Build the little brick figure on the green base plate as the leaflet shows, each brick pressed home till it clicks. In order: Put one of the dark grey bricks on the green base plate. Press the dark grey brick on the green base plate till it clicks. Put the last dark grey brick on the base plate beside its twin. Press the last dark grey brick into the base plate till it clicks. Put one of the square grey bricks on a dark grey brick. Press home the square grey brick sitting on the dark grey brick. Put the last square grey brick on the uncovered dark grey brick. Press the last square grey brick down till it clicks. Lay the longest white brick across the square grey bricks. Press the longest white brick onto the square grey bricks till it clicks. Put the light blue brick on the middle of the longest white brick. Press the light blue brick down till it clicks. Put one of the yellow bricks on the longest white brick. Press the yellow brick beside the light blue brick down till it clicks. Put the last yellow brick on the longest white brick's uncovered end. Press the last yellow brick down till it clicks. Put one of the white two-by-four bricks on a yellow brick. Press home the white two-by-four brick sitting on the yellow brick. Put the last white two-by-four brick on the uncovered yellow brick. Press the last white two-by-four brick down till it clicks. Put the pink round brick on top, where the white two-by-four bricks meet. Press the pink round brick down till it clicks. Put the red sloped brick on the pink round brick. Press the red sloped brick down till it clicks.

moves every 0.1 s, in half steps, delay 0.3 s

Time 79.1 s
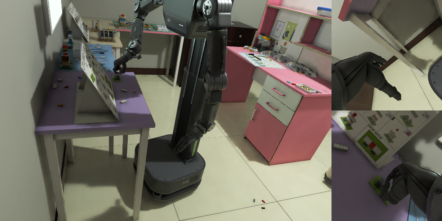C531 R441641580493599489414489450006t515525590i515550592m505538553r491536547l482535542e465552654 L549705489485597481588521542081t513510603i518411604m503410605r489410602l476412586e569596490

R492526507508536499500
hold
R501506502502510499500
hold
R502500499t500504499i501494496r500501500
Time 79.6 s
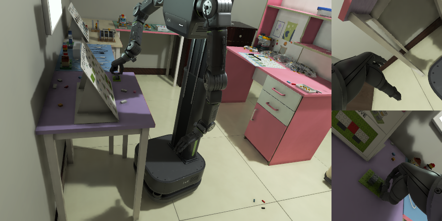C531 R438645584494600499403494475006t515525590i515550592m505538553r491536547l482535542e466558651 L549705489485597481588521542081t513510603i518411604m503410605r489410602l476412586e569596489

hold
hold
hold
hold
R499498498
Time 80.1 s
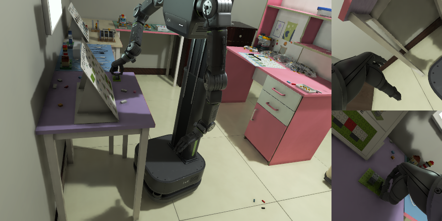C531 R438646584495600499403495477006t515525591i515549591m505538553r492536547l482535543e466559651 L549705489485597481588521542081t513510603i518411604m503410605r489410602l476412586e569596489

hold
hold
R501500497
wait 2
R504500499
R505502496501500502500
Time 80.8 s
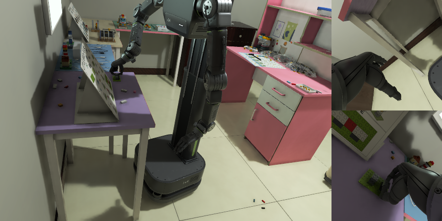C531 R438646583495600499403495477006t515525591i515549591m505538553r492536547l482535543e466559650 L549705489485597481588521542081t513510603i518411604m503410605r489410602l476412586e569596489

R503504497
R500506500
R498504501
R498504501
hold
hold
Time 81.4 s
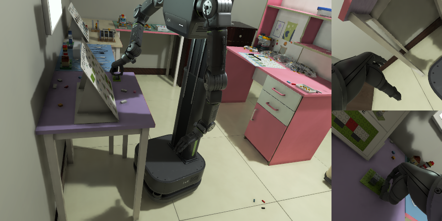C531 R438646583494600500403494477006t515525591i515549591m505538553r492536547l482535543e467560650 L549705489485597481588521542081t513510603i518411604m503410605r489410602l476412586e569596489

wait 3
R499502503
hold
R498504501
hold
hold
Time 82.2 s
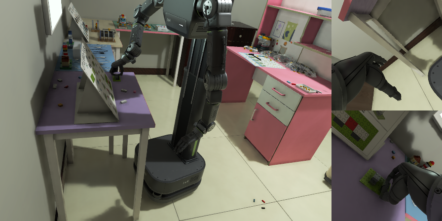C531 R438647583494600499403494477006t515525591i515549591m505538553r492536547l482535543e467560650 L549705489485597481588521542081t513510603i518411604m503410605r489410602l476412586e569596490

R500500500t500504499i501495498
Rt500501500i500498499e493496499
Rt500499500i500501500
R500498500t500498500
Rt500497500i500502500
